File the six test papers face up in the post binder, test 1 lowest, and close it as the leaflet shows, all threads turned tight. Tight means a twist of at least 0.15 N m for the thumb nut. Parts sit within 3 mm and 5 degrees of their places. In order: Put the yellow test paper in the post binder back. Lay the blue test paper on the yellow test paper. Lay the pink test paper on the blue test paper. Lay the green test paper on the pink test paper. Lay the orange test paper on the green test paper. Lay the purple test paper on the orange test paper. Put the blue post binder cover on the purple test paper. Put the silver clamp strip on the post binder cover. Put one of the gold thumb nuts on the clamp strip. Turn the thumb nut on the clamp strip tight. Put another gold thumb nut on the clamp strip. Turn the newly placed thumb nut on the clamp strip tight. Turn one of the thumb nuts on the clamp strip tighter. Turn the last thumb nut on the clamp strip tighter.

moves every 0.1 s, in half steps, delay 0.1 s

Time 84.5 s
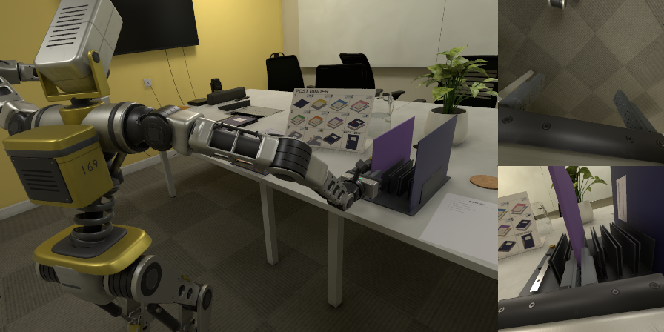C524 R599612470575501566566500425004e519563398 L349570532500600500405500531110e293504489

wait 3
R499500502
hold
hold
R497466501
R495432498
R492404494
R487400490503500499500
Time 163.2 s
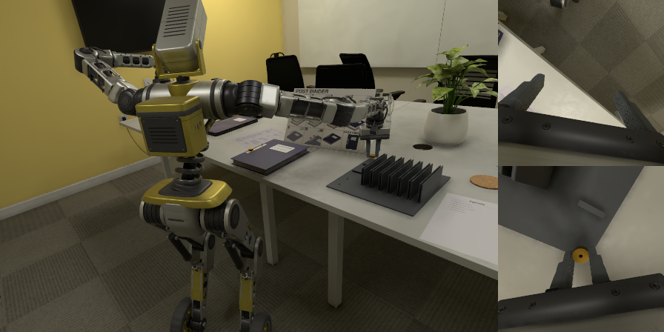C524 R622626539500600500402500518023e572562488 L401570596500600500405500531110e344504553

R494404493500496500500
R470428474500484500500
R443456455500470500500
R420480453499458502500
R405496466499450502500
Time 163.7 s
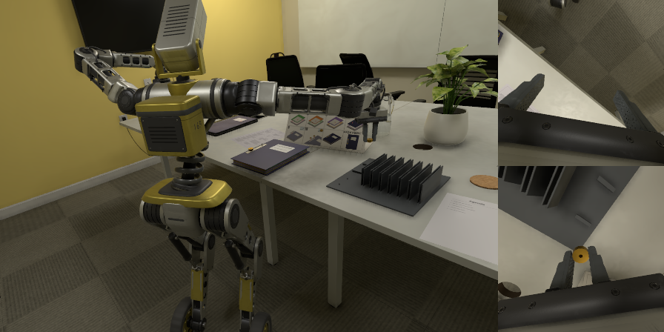C524 R611608532501600501400501497023e574550469 L401570596500600500405500531110e344504553

R399504495499448502500
R402504524500450504500
R409504547498454504500
R414502560499456502500
R416502565502458501500
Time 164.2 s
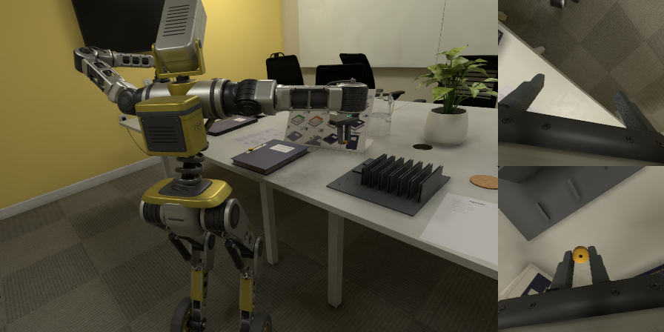C524 R585609539500600500412499453023e574550468 L401570596500600500405500531110e344504553

R418502566502458501500
R418502566500458500500e499538565
R419502564500458500500
R419500564500458500500
R417502564500458500500
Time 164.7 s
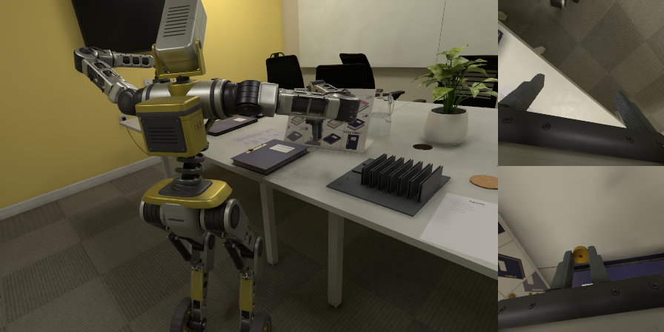C524 R562610557499600500438499422023e573561486 L401570596500600500405500531110e344504553

R419502564502458501500
R419502564502460501500
R419500564500460500500
R419500564500458500500
R419502564500458500500
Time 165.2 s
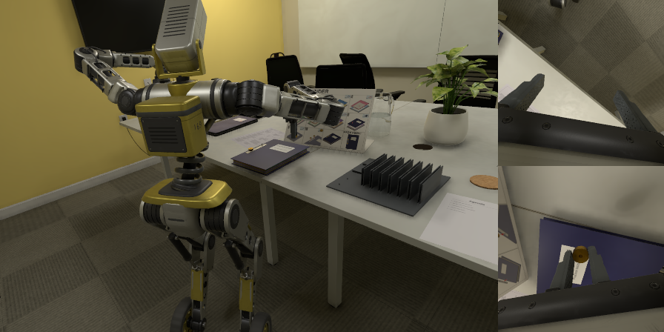C524 R539610574499600500473499404023e565568508 L401570596500600500405500531110e344504553

R419502564500458500500
R419500564502460501500
R419500564502460501500
R419502563500458500500
R422504562501460498500
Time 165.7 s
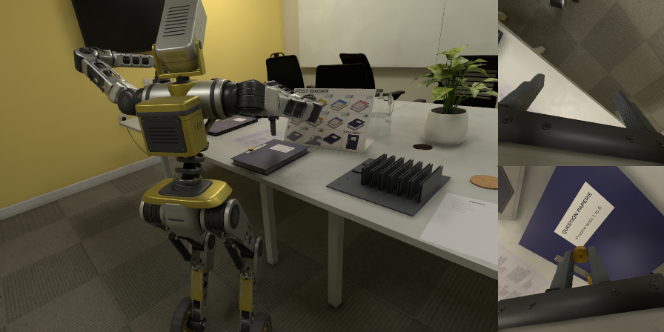C524 R517611592499600499513499401023e550568530 L401570596500600500405500531110e344504553

R438514551503468499500
R456524535502478501500
R477520516502488501500
hold
R500500500
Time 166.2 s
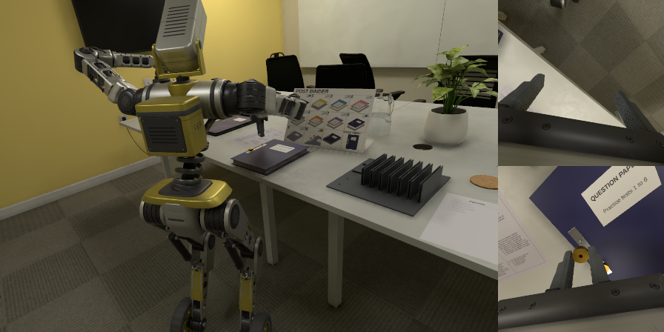C524 R506615600499600500531500405023e540568537 L401570596500600500405500531110e344504553

hold
R500504500
R500520500
R499538502
R499542502498502499500
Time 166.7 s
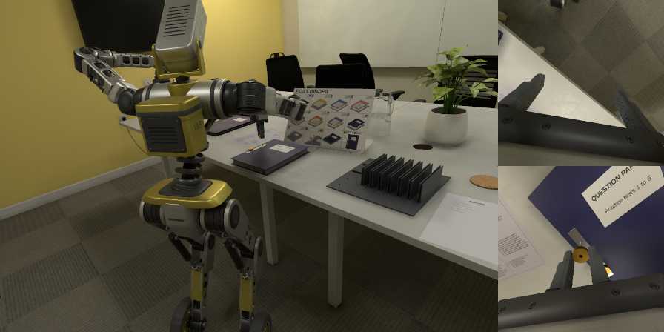C524 R506619600499600500531500405023e540570537 L401570596500600500405500531110e344504553

R500536500
R500526500
R500518500
R498510499
R500504500
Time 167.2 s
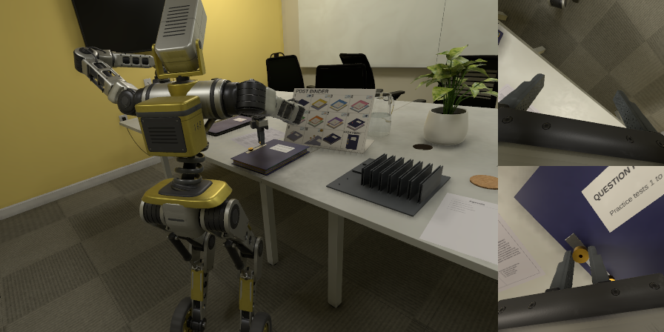C524 R506626600500600499530499405023e539573537 L401570596500600500405500531110e344504553

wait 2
R500502500
R500506500500508500500
R500506500500546500500e501500498
R500502500502588501500
R500502500500608500500
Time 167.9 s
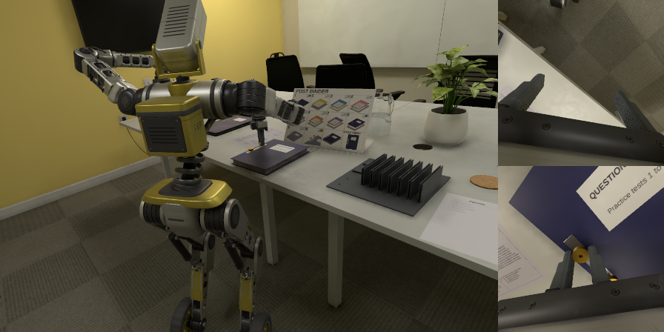C524 R506626600500600499506499400024e538574536 L401570596500600500405500531110e344504553

R500502500500612500500
R500502500500612500500
R500502500500610500500
R498502499500610500500
R498502499500612500500
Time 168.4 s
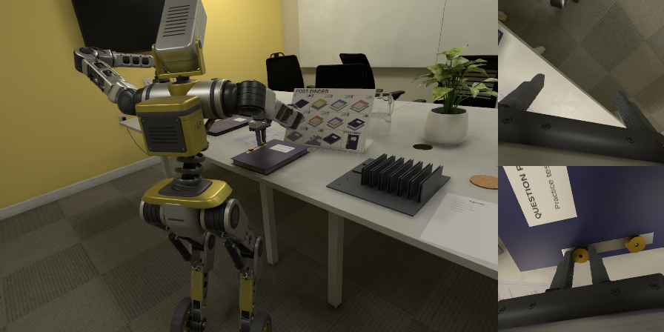C524 R506626601500600499416499445023e535579535 L401570596500600500405500531110e344504553

R498502499500612500500
R498502499502612501500
R496502498502610501500e489516495
R496502498499610502500
R496502498499612502500
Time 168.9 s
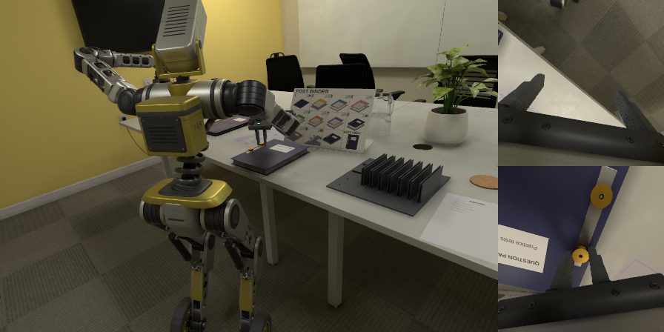C524 R507626601500600500412500547023e531583534 L401570596500600500405500531110e344504553

R496502498499612502500
R496502500502610501500
R496502500502610501500
R496502500501610503500
R495502502501612503500
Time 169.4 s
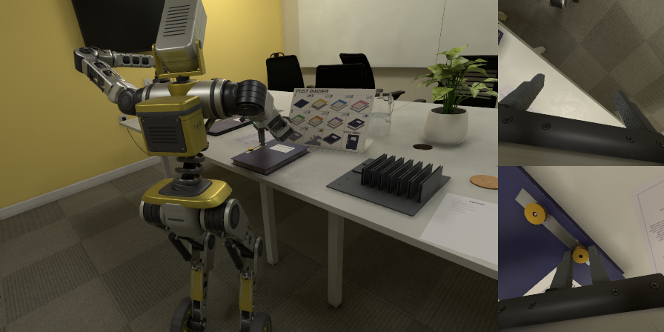C524 R507627600500600499498501600023e525589533 L401570596500600500405500531110e344504553

R495500502502612501500e474514499
R495500502502602501500
R495500502502564501500
hold
hold
